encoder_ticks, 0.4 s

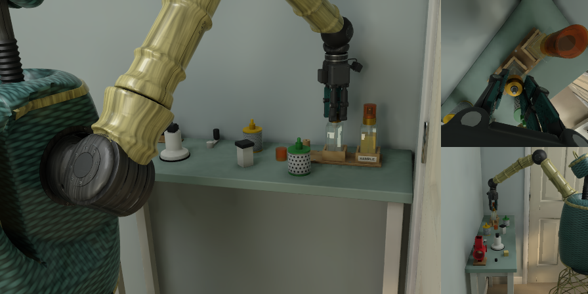R joints 143 4 -6 87 0 -56 40, 828 -314 145, 0 1 -100, -73 -68 -1, 33. Torso joints 532. Camera -430 -871 544, 74 58 -34, 60 -80 -7
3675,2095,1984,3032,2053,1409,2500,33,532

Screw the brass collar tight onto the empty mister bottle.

3652,1992,1865,3035,2236,1395,2941,23,532
